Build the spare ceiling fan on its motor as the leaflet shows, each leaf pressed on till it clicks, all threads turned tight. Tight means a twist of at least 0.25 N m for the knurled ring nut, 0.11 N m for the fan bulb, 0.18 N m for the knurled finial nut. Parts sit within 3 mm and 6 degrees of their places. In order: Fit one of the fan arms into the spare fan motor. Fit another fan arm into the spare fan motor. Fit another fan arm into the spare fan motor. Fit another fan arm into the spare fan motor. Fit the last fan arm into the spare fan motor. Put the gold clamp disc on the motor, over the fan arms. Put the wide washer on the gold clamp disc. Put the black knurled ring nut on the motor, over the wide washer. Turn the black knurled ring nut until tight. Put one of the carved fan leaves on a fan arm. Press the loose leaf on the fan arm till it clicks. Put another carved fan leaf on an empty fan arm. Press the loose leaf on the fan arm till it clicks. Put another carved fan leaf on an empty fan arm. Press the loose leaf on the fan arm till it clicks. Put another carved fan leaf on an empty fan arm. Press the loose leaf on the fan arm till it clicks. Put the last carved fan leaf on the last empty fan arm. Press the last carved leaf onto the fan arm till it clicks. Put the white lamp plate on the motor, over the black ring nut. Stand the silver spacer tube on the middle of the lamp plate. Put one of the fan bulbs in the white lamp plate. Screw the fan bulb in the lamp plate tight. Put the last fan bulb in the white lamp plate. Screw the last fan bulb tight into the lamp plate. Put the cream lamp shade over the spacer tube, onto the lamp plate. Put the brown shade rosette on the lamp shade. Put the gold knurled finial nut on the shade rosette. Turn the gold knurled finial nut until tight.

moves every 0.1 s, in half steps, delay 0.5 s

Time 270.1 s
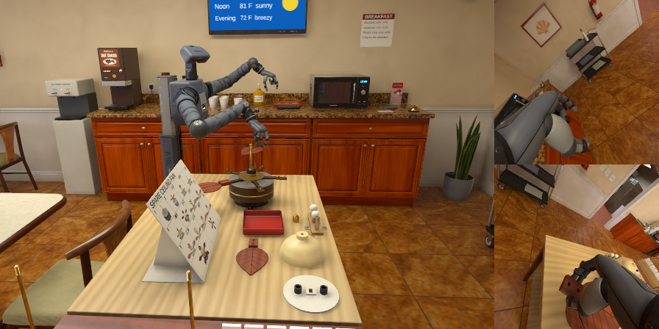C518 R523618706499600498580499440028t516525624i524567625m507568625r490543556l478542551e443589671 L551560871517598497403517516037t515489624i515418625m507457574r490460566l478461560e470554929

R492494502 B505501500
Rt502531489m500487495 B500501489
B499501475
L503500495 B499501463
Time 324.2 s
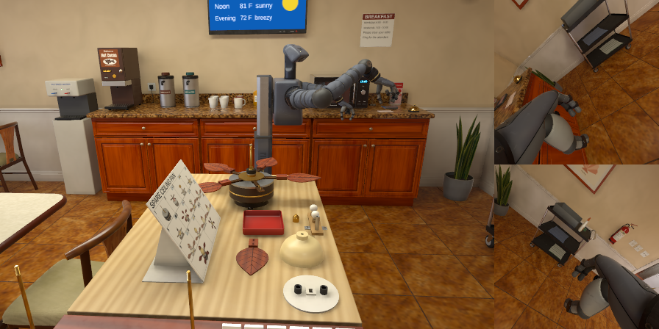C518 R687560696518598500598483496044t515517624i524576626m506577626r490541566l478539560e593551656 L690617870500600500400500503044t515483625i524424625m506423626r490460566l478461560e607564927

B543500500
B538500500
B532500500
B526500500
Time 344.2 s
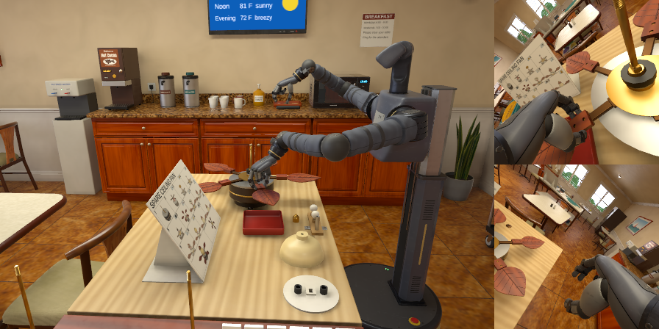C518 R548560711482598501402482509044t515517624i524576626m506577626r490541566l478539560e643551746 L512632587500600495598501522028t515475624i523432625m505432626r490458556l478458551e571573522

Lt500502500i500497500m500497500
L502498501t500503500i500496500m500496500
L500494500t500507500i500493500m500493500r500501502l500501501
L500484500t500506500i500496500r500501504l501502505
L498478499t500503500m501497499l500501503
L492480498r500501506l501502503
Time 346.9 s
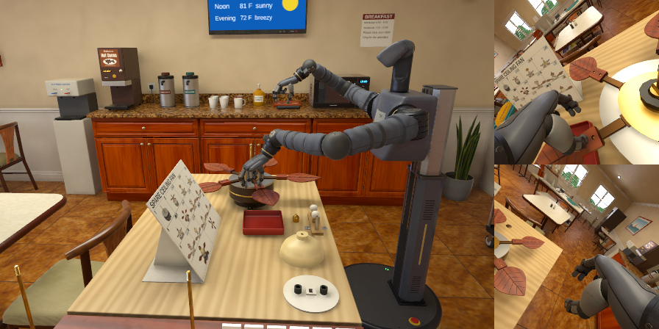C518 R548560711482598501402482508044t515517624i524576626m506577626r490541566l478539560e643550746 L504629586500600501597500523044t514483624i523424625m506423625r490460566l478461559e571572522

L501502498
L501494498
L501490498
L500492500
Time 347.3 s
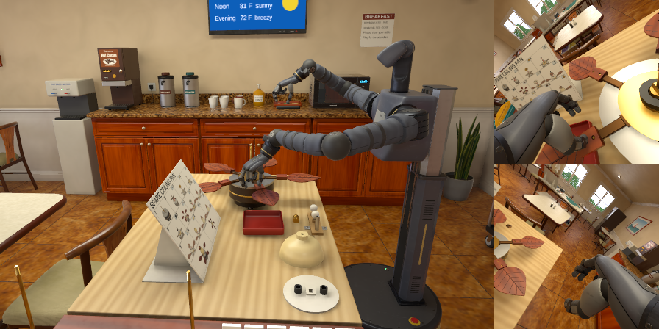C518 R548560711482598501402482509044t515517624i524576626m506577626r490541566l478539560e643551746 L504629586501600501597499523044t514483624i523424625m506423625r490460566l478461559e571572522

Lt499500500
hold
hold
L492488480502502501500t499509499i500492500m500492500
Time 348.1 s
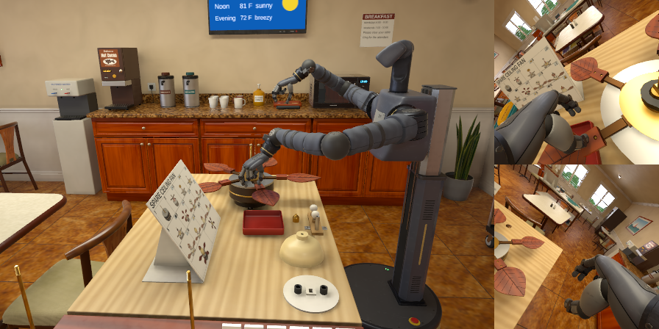C518 R548560711482598501402482508044t515517624i524576626m506577626r490541566l478539560e643551746 L504628585500600500597500524044t516482625i523424625m506423625r490460566l478461559e571571522

L455514385508508502500i500495499m500494500
L454514387508508502500i500497499
L455514388510506503500
L466518385511506501500e525508470
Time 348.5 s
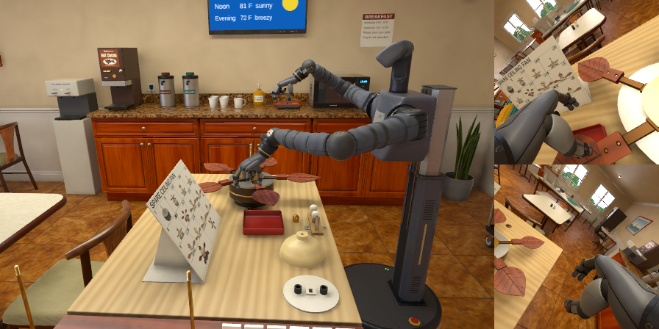C518 R548560711482598501402482509044t515517624i524576626m506577626r490541566l478539560e643551746 L499626573500600503598500521086t515504625i523402626m506403625r490460566l478461559e574570516

L477518381508506502500e521506473
L493518381508506502500e529506468
L511520381508508502500
L528520384508508502500
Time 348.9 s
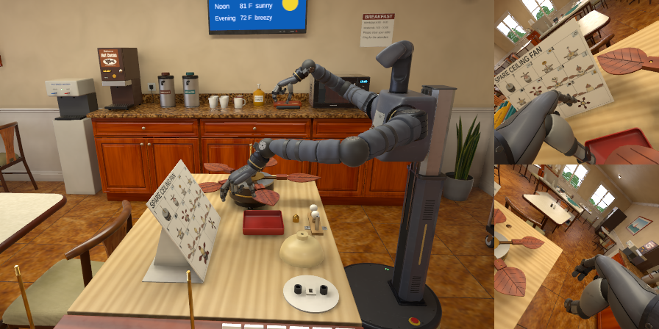C518 R548560711482598501402482508044t515517624i524576626m506577626r490541566l478539560e643551746 L489628549499600509599500516096t515512623i524395625m506394625r490460566l478461559e581571505

L542520387508506502500
L556520391508506502500
L565520399509508500500
L573518405509508500500
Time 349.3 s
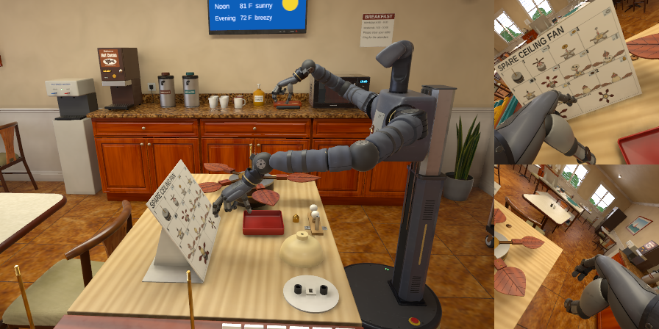C518 R547560711482598501402482509044t515517624i524576626m506577626r490541566l478539560e643551746 L485632524499599516599500511096t515512623i523395624m506394625r490460566l478461559e586573498

L578518410509508500500
L583518413509508500500
L586518415509506500500
L590518421508506498500
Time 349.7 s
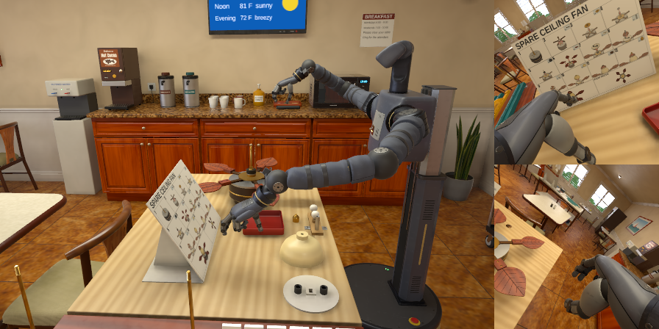C518 R547560711482598501402482508044t515517624i524576626m506577626r490541566l478539560e643551746 L495637500498598522600500506096t515512623i523395624m506394625r490460566l478461559e597576489

L592518425508508498500e548486478
L594518426509508500500
L592516429509508500500
L578512444507506499500
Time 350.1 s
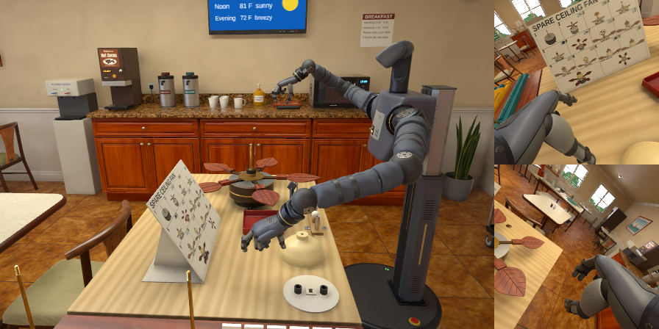C518 R547560711482598501402482508044t515517624i524576626m506577626r490541566l478539560e643551746 L512641480499596529600501500096t515512623i523395624m506394625r490460566l478461559e611577480

L555508461505504498500
L528506481
hold
L500500500
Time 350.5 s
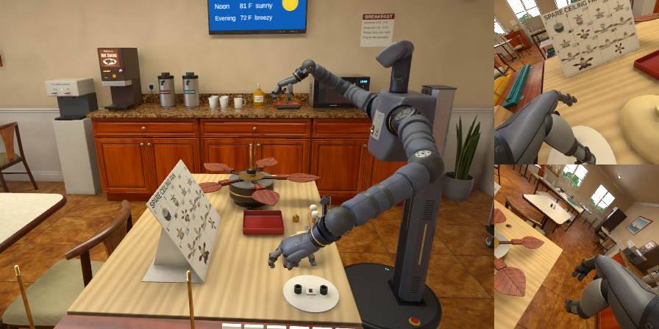C518 R548560711482598501402482508044t515517624i524576626m506577626r490541566l478539560e643551746 L533645464501594534600501495096t515512623i523395624m506394625r490460566l478461559e622575475

hold
L500502500
L500514500
L499528497
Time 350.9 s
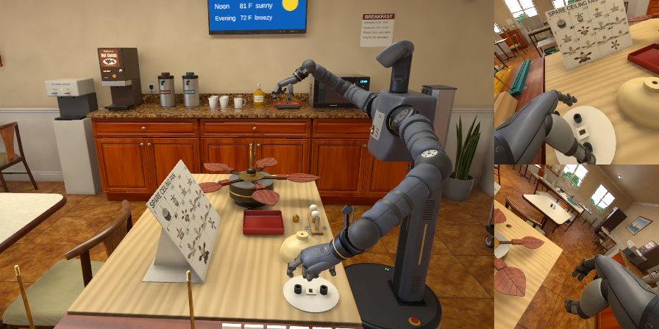C518 R548560711482598501402482508044t515517624i524576626m506577626r490541566l478539560e643551746 L542646457503593537600500492096t515512623i523395624m506394625r490460566l478461559e627574474

L499542497
L499550497500502500500
L501544498
L500530500500500500500
L500514500
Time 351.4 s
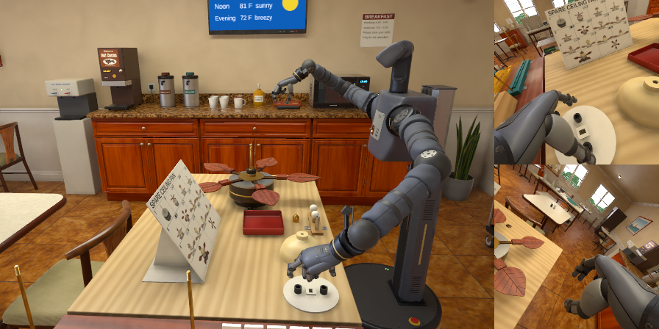C518 R548560711482598501402482508044t515517624i524576626m506577626r490541566l478539560e643551746 L542647457503593537600500492096t515512623i523395624m506394625r490460566l478461559e626575474

L500504500
hold
hold
Lt500490502i500505501m500505500
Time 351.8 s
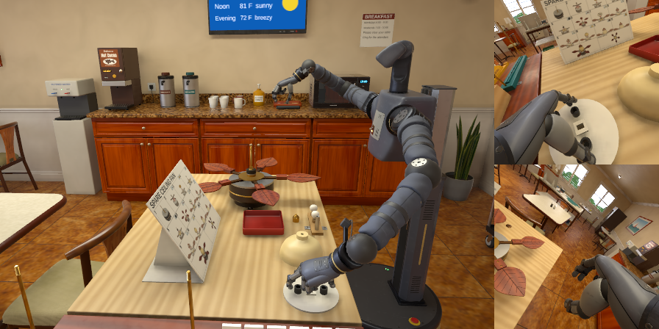C518 R547560711482598501402482508044t515517624i524576626m506577626r490541566l478539560e643551746 L542657456503593537600500492096t515512623i523395624m506394625r490460566l478461559e622582477

hold
Lt500492501i500504500m500505500
Lt500499500i500497499m500505500
Lm500505500
Lm500501500
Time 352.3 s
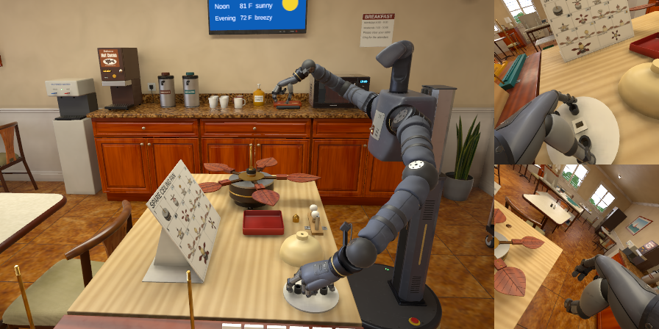C518 R548560711482598501402482508044t515517624i524576626m506577626r490541566l478539560e643551746 L542659456503593537600500492096t515512623i523395624m506394625r490460566l478461559e621583478

Lt500488502i500501500m500503500r500500499
Lt500479502i500506501m500507500r500500497l500500497
Lt501472502i500509502m500512500l501500497
Li499509502r500500497
Li499510502m500513500r500500497l501499498
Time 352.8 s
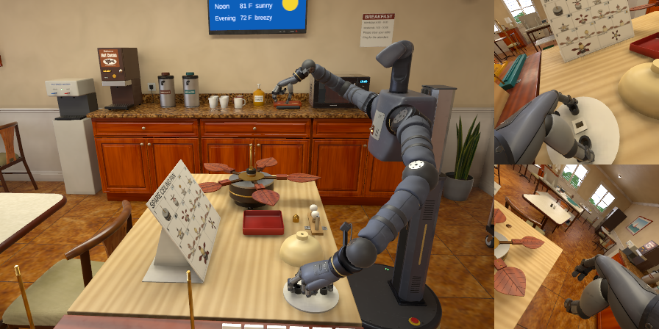C518 R547560711482598501402482508044t515517624i524576626m506577626r490541566l478539560e643551746 L542659456503593537600500492093t515508624i523399626m506401625r490460566l478461559e621583478

Lr500500497l501500498
Lr500500497l500500498
Li498508502m500512500r500500497l500500498
hold
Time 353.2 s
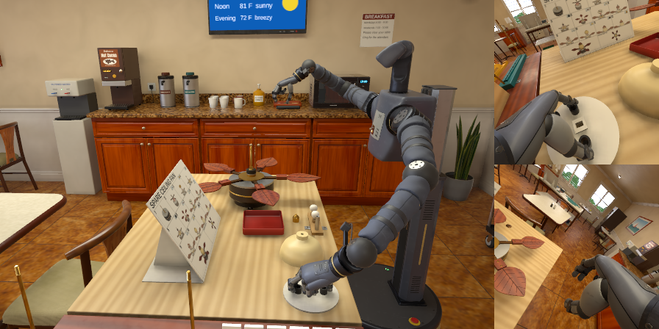C518 R548560711482598501402482508044t515517624i524576626m506577626r490541566l478539560e643551746 L542659456503593537600500492089t515504624i524401626m506401625r490460564l479461557e621583477

L500484500501502498500t503473501r500499498l500499498
L500454500500504500500
L498418499500508500500
L500388500500516500500t501475501i499509502r499499499l500499499
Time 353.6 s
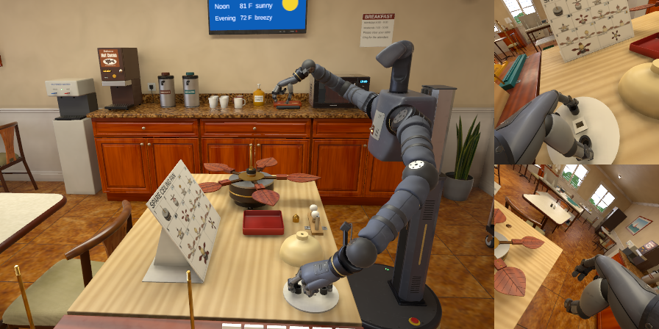C518 R548560711482598501402482508044t515517624i524576626m506577626r490541566l478539560e643551746 L542658456503593537600500492088t514505624i524401626m506402625r490460560l479460554e621583478

L499376506500522500500
L494378515500524500500
L486390538500526500500r500499499
L478408567500526500500
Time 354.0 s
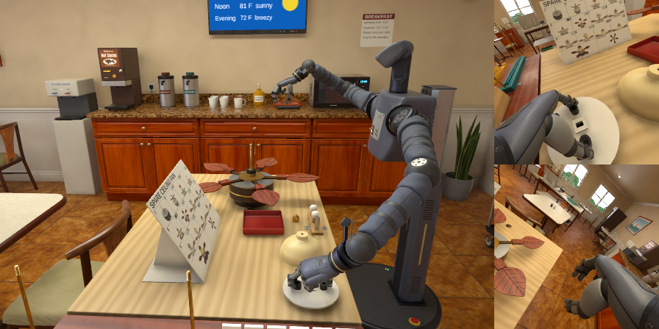C518 R547560710483598501402483508044t515517624i524576626m506577626r490541566l478539560e643551746 L542653456504593537599500489088t515504625i524401626m505401625r490459558l479459552e622581477

L472436591502524501500
L468468607503524499500
L463490616501526498500
L459498619500526500500e467510514
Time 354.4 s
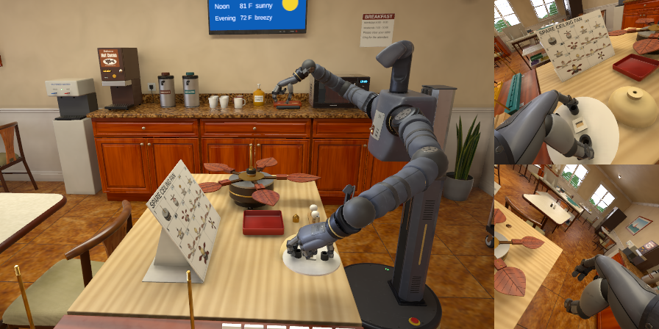C518 R548560711482598501402482508044t515517624i524576626m506577626r490541566l478539560e643551746 L541627458510593536596500473088t515504625i524401626m505401625r490459557l478458551e624572474

L462500618502524501500
L465498617502524501500
L469496606500522500500t499476501i498510502m502513500r500499499
L475496582500516500500
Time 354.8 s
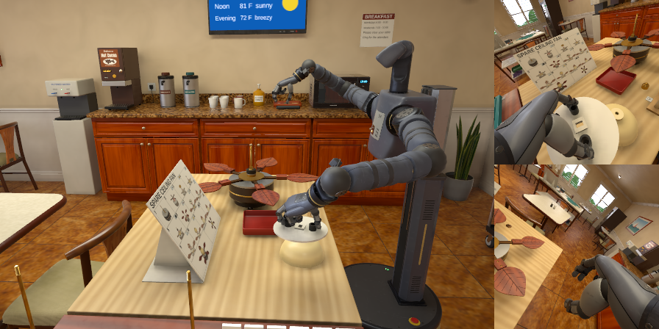C518 R548560711482598501402482508044t515517624i524576626m506577626r490541566l478539560e643551746 L536616479517593534590499456088t515504625i524401626m505401625r490458556l478458551e623570474

L483498550502510501500
L494498520
hold
hold
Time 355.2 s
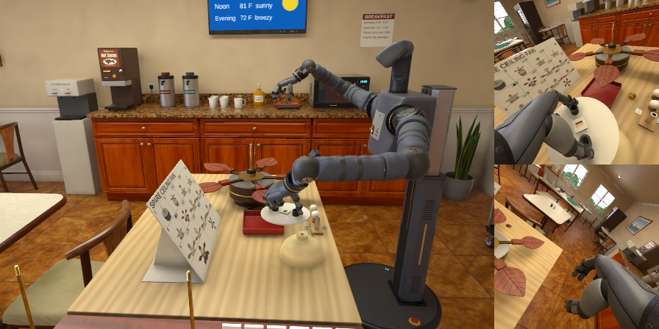C518 R547560711482598501402482508044t515517624i524576626m506577626r490541566l478539560e643551746 L528616504523593530580499440088t515504625i524401626m505401625r490458556l478458551e614573478

hold
Lt502476501m502514500 B500500495
B500500483
L501498503 B500500465
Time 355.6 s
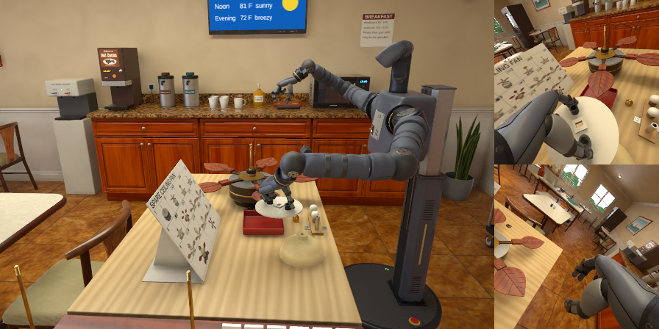C518 R547560711483598501402483508044t515517624i524576626m506577626r490541566l478539560e643551746 L525616513525592529576500435088t514503624i524401626m506400626r490457556l478458551e608575482

R504500505 L499496506 B500500449
B500500439
R503500506 L500496504 B500500435
B500500438
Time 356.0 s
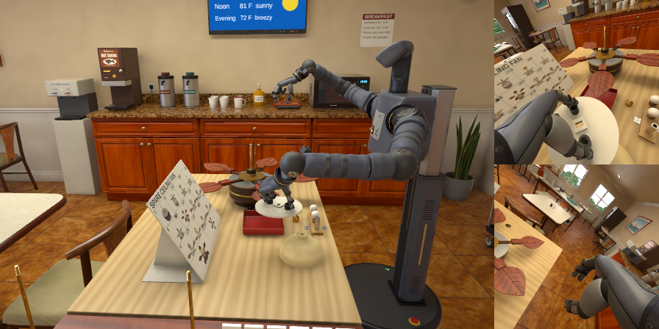C518 R548560712483598501402483509044t515517624i524576626m506577626r490541566l478539560e643551746 L524616514525592529575500434088t514503624i524401626m506400626r490457556l478458551e607575482

B500500447
B500500461
R499500497 B500500478
R497500496 L500500496
